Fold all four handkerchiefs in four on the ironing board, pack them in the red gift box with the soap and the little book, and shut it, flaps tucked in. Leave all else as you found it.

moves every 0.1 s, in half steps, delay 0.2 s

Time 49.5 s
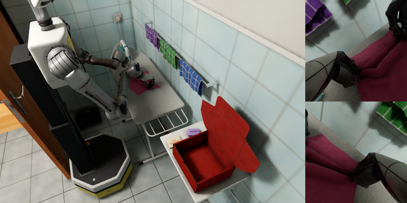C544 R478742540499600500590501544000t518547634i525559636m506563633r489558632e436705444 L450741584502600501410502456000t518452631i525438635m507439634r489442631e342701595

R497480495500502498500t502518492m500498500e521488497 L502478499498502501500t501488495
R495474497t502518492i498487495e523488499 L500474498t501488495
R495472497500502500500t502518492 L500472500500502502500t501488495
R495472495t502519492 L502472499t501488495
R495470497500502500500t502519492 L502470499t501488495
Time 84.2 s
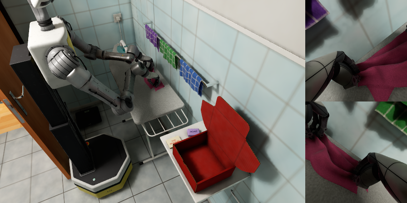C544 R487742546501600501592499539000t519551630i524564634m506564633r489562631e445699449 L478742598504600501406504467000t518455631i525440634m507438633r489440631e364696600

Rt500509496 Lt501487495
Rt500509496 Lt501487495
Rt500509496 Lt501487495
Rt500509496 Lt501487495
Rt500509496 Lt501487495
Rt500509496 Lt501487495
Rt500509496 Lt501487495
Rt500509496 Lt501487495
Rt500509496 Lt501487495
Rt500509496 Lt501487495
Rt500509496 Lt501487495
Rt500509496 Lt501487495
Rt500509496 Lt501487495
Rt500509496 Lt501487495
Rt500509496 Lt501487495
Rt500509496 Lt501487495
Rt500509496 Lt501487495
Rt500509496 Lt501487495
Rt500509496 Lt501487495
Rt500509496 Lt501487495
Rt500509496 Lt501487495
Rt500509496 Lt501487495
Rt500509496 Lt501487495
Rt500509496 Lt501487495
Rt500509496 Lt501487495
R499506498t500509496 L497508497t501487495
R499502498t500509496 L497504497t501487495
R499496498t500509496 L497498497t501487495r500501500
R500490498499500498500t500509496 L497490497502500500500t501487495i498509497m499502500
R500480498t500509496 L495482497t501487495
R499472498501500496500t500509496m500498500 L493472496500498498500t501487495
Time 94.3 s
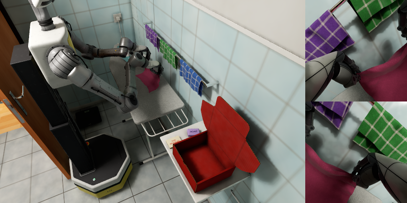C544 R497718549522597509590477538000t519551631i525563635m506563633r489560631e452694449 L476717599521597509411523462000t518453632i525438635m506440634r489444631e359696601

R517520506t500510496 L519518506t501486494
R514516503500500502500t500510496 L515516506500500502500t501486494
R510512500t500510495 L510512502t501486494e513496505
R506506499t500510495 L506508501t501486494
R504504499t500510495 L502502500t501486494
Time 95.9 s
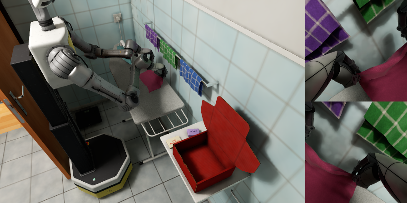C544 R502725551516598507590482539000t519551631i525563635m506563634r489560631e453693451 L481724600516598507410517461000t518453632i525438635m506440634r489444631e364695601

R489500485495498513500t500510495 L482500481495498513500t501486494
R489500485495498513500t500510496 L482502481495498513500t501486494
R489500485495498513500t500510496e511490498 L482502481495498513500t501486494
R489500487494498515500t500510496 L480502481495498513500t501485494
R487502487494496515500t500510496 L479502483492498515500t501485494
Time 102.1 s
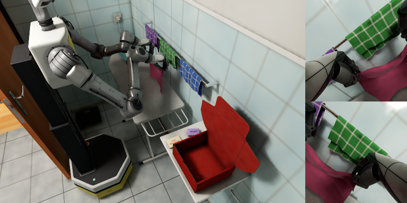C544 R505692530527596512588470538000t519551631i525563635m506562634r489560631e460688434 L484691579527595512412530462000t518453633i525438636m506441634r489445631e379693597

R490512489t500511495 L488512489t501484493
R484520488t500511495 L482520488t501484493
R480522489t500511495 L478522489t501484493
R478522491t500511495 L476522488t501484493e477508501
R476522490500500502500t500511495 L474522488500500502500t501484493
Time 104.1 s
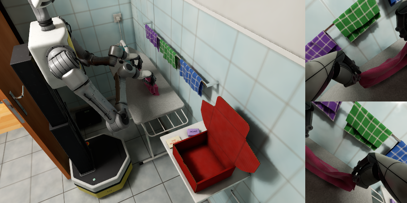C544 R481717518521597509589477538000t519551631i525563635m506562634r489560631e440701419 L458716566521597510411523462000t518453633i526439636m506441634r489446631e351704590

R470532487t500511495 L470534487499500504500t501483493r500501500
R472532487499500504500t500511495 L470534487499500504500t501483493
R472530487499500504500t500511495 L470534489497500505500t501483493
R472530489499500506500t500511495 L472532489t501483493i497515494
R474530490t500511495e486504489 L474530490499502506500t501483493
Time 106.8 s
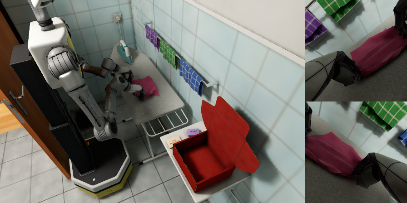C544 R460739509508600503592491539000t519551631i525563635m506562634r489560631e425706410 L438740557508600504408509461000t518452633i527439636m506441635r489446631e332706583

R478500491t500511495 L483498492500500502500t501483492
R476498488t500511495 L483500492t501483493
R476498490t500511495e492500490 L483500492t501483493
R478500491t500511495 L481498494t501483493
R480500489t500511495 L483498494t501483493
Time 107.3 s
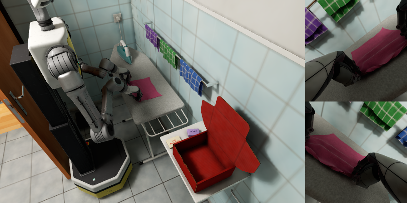C544 R454739506508600504592491539000t519551631i525563635m506562634r489560631e421707408 L433740556508600504408509461000t518452633i527439636m506441635r489446631e328706582

R481500492t500511495 L487498495t501483493
R487498495t500511495 L491498496t501483493
R493498496t500511495 L495498497t501483493
Rt500511495 Lt501483493
Rt500511495 Lt501483493
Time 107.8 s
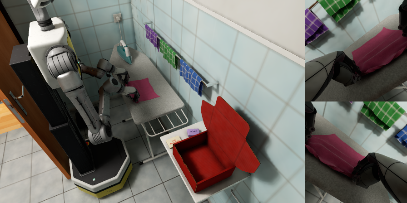C544 R451740505508600503592491539000t519551631i525563635m506562634r489560631e419707406 L431740555508600504408508461000t518452633i527439636m506441635r489446631e326706582

Rt500511495 Lt501483493
Rt500511495 Lt501483493
Rt500511495 Lt501483492
Rt500511495 Lt501484493
Rt500511495 Lt501490496i496511496m500503499r500498500
Rt500511495 Lt499500499i497504498m501500500r500495500
Rt500511495 Lt499507501i498501499m500498500r500493500
Rt500511495 Lt499507501
Rt500511495 Lt499506502m500498501
Rt500510496 Lt499504501i500497500m500497501r500497500
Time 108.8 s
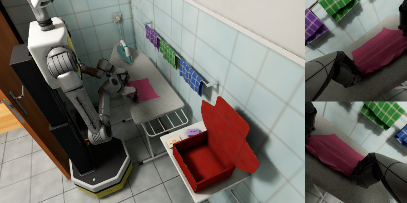C544 R451740505508600503592491539000t519551631i525563635m506562634r489560631e419707406 L431740555508600504408508461003t517459634i525440635m506440635r489440631e326706582

Rt499504499i498492498m500499500r500501500 Lr500497500
Rt498492502i499498500m500501501r500504500 Lm500499500r500498500
R500498500t497485503i500502500m500503501r500506500 Lt500503499i500496500m500497499r500496500
R500496500500502500500i500501500m500502501r500503500 Lt500501499i500499500m500499499r500499500
Rt498489502i500506501m500505501r500505500 L499496498t499504500i500496500m500496500r500496500
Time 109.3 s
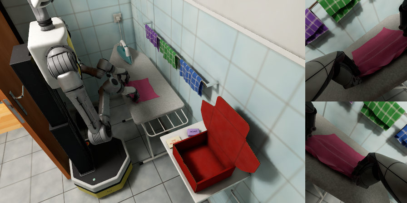C544 R451740505508600503592491539003t518544633i525562635m506563634r489564631e419707406 L431740555508600504408508461010t516462635i525437635m506437635r489436631e326706582

R498496500t499496501i500502501m500502501r500502500 L500494500499498498500t500502500i500498500r500498500
R500496500t499495500i500505500m500504500r500505500 L500494500t499505500i500495500m500495500r500495500e504498507
R500494500t500499500i500501500m500501500r500501500 L500494500500500500500t500502500i500498500m500498500r500498500e506498508
R502492500t499497500i500504500m500504500r500504500 L500492500t499504500i500496500m500496500r500496500
R502488500t500499500i500501500m500501500r500501500 L502488500t500502500i500498500m500498500r500498500
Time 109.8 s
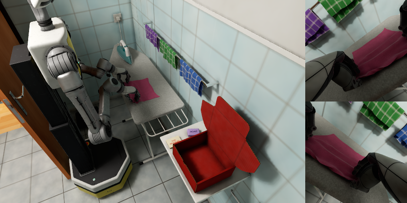C544 R451739505508600503592491538020t516532634i525569636m506568635r489569631e419707407 L431739555508600503408509461020t516467634i525431635m506431635r489431631e326706582

R504482499t499496500i500504500m500504500r500504500 L502482500t499505500i500495500m500495500r500495500
R506476499t500499500i500501500m500501500r500501500 L504476501t500502500i500498500m500498500r500498500
R510474502t499496500i500504500m500504500r500503500 L506476501t499504500i500496500m500496500r500496500
R512478503t500499500i500501500m500501500r500501500 L509478504t500502500i500498500m500499500r500499500
R516488504t499496500i500504500m500504500r500504500e519496505 L513486505t499505500i500495500m500496500r500496500
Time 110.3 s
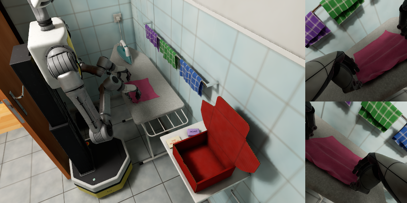C544 R453734505508600503592491538027t515529634i525572636m506572635r489573631e421707408 L432734555508600503408509461029t515472634i525427635m506426635r489426631e328706583

R519494505t500499500i500501500m500501500r500501500e522494503 L517494506t500502500i500499500m500498500r500498500
R525498506t499496500i500504500m500504500r500504500 L521500507t499504500i500496500m500496500r500496500
R530500505t500499500i500501500m500501500r500501500 L524500510t500502500i500499500m500498500r500498500
R532500505t499496500i500503500m500503500r500504500 L526500510t499504500i500496500m500496500r500496500
R530498505t500499500i500501500m500501500r500501500 L524500510t500502500i500499500m500499500r500499500
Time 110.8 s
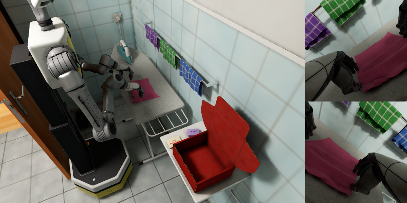C544 R460733507508600503592492538035t514525634i525576636m506577635r489577631e426706410 L438733558508600503408509461039t514477634i525422635m507421635r489421631e334706584

R523500505t499496500i500504500m500504500r500503500 L521500509t500503500i500497500m500497500r500497500e520498511
R518502504t499496500i500504500m500504500r500504500 L515502506e516498510
R512508503r500503500 L509508504
R508514502 L507512504
R506518501 L506516501
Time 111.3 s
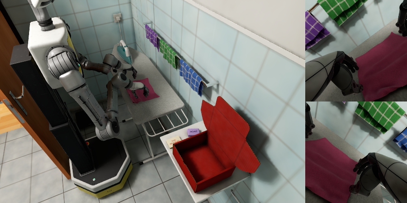C544 R466734508508600503592492538045t514520635i525581636m506582636r489582632e429705411 L443734560508600503408508461046t514480634i525418635m507418635r489417631e338706585

R504520501 L504520501
R502516500e501498494 L502518500
R500514500e503498495 L500514500
R499508498 L498510500
R499504498
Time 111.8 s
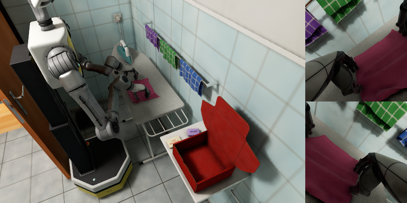C544 R467739509508600503592492538045t513520635i525582636m506582636r489582632e429705411 L444739560508600503408509461046t514480634i525418635m507418635r489417631e338706585

L499500498
R498500500
hold
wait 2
R498502500 L498502500
R500506500 L500508500
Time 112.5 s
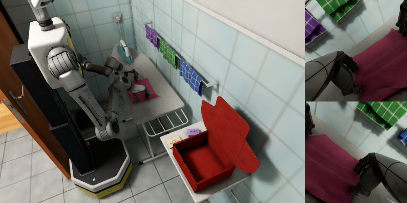C544 R467739509508600503592492538045t513520635i525582636m506582636r489582632e429705410 L444739560508600503408509461046t514480634i525418635m507418635r489417631e338707585

R500508500 L500512500
R498506500 L500514500
R499504498 L498514500
L498512500
R500504500t500499500 L498510500
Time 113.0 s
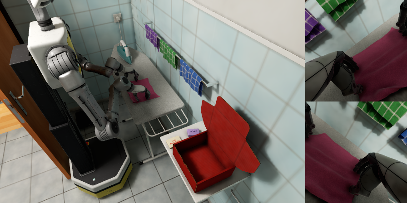C544 R467741509508600503592491538045t514521634i525582636m506582636r489582632e428705410 L444741560508600503408508461046t514480634i525418635m507418635r489417631e338707584

R500506500 L500508500
R500506500
Rt500499500
L498506500
hold
R498504500 Lt500500501
L498508500
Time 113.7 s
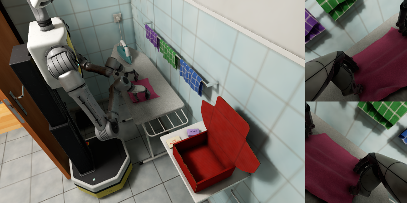C544 R467741509507600503592492538046t513520634i525582636m506582636r489582632e428705411 L445741560507600503408508461046t514480634i525418635m507418635r489417631e338707584

hold
Ri500499500m500499500r500499500 Lr500501500
Rt500501500i500498500r500497500 L500508500t500498500r500503500
R500506500t500506499i500495499m500498499r500494500 Lt500493499i500503500m500502500r500506500
R502506500t500501500i500498500m500498500r500498500 L502506500t501487497i500506499m500503499
R502504500t500502500i500499500m500499500r500499500 L501506502t502480496i499510499m500505499
R504502501t500507500i500496500m500498500r500497500 L503506503t501484497i499508499m500505499r500502500
Rt501516497i499491498m500496499r500496500 L502502500t500487497i499508498m500506499r500503500
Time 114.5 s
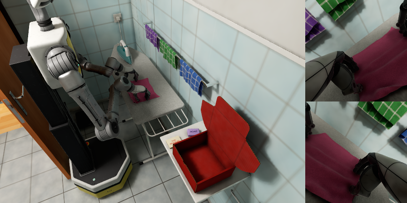C544 R467741509507600503592492539042t514520634i525578635m506579635r489578632e429705411 L445741560507600503408508461035t515472633i525423635m507420635r489423631e338707584

R502504500t502523495i499488497m500493498r500496500 L502502499t498511503i501497501m500500501r500501500
Rt501519495i499490497m500493498r500496500 Lt498513504r500501500
R500500500502500499500t500511497i500493499m500494499r500496500 L500504500i501496501m500501501
R500502500t499505499i500496500m500496500r500496500 L498508500t499504501i500501500m500501500r500503500
R502502500t499503500i500497500m500496500r500496500 L498508500t500496499i499506499m500503499r500504500
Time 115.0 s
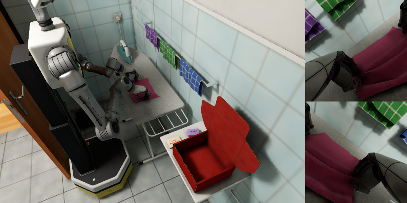C544 R468742509508600503592492538010t518542629i524565632m506572633r489572632e428705411 L446742561508600503408509461023t516464632i525426635m507424635r489425631e338707584

R502502500t498500501i500499500r500496500 L500508502t500489497i499510498m500504499
R504504501t498498502m500498501r500496500 Lt501486496i499509498m500505499r500502500
Rt498495502i500501501r500496500 L504506501t500488496i500506498m500504499r500502500
R502504500t498496502 L502504500t499493498i500504499m500504499r500503500
R502506500t498495502i500501502r500497500 L502504500t499496500m500503500
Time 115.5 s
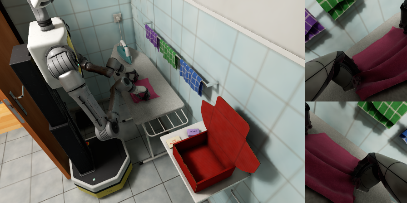C544 R469742509508600504592491538004t518544630i524562633m506566634r489566632e429705411 L446742561508600503408509461005t518453629i524436633m507429634r489430631e339707584

Rt499499501i500499500m500500501 L500506500t499496499i500504499m500503500r500502500
R502506500t499499501m500499500 L502506500t499495498i500504499m500503500r500502500
Rt499505499i500495499m500497500 L502508500t499494498i499505499m500504500r500502500
R504508501t500507498i500495499m500497499r500499500 L502508500t499494498r500502500
R504506501t500511496i499494498m500496499 L502506500t499494498
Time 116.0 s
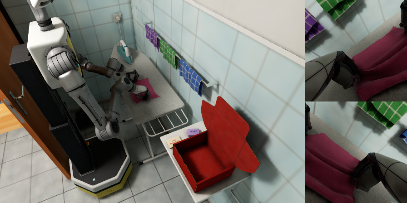C544 R469742510508600504592491538005t517542631i524561633m506565634r489562632e429705411 L447743561509600503408509461000t519452629i524437633m507432633r489434631e339707584

R504504501498500501500t500510497i499495498m500496499r500498500 L502508500499500504500t499493498i500505499m500503500r500502500
Rt500509497i499495498 L502508500t500493498
R502504500500500502500t499507498i500495499r500498500 L502506500t500492498i500506499
R502504499500500502500t500508497i499494498m500498500r500498500 L502506500499500504500t500491497m500502500r500501500
Rt500509497i499493498m500498500 Lt500491497i499506498m500503500r500502500
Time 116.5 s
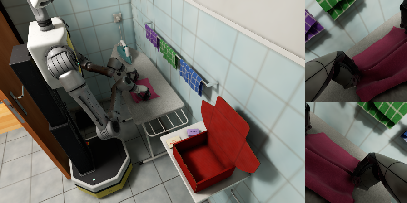C544 R470742510507600503592492539000t518548630i524558633m506561633r489560632e430705412 L448742562508600503408508461000t518452630i524438633m507435633r489436631e340707584

R504506501497500503500t500509497m500498500r500498500 L502508500497500503500t500490496i499507498
Rt500510497i499493498m500498500 L502508500t500490496
R504506501t500511496i499492497r500498500 L504506501499500504500t500489496r500501500
R504506501500500502500t500511496m500498500 Lt500489496m500502500
Rt500511495 L504508501t500489495i499508497m499503499r500501500
